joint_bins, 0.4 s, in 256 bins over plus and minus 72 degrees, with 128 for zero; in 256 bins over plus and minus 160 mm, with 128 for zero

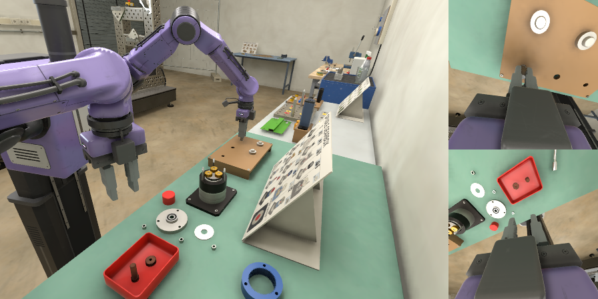R joints 133 73 69 141 75 115 -117, 319 -224 197, 0 0 -100, -57 -82 0, 31. L joints 134 -2 -29 96 45 -55 -38, 503 410 72, 0 0 -100, -19 -98 0, 10. Torso joints 740. Base. Camera 562 -557 488, -12 88 -46, 98 17 7

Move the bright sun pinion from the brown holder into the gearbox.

128 128 128 128 128 128 128 85 132 127 127 128 127 124 131 1 128 128 128 128
